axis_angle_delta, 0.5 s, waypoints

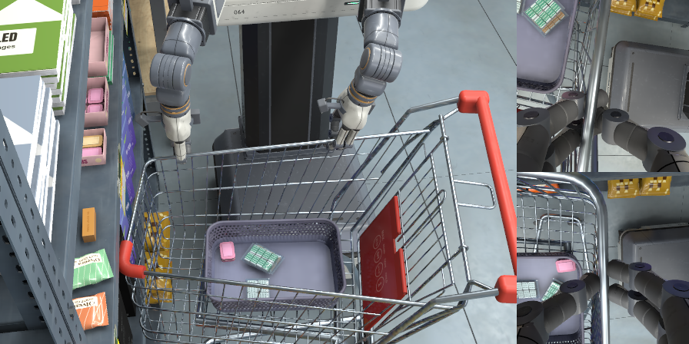R 433 -321 832, -9 0 -100, -100 2 9, 4, tips 0 -10 145, 12 11 147, -12 10 146. L 436 4 834, -13 -30 -95, -99 -5 15, 0, tips 0 -5 141, 12 -4 144, -12 -2 144. Camera 1496 -273 1913, -67 7 -73, 12 99 -1

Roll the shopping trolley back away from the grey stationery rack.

right position: 0.7 2.7 0.0; rotation: 0.50 -0.21 0.84 0.6; gripper: 0.0; thumb: 0.0 2.9 -1.9; index: 0.0 -2.8 -1.5; middle: 0.0 -2.7 -1.4
left position: 0.4 2.7 0.2; rotation: 0.30 -0.01 0.95 0.5; gripper: 0.0; thumb: 0.0 -2.0 -1.5; index: 0.0 1.8 -1.1; middle: 0.0 1.9 -1.1
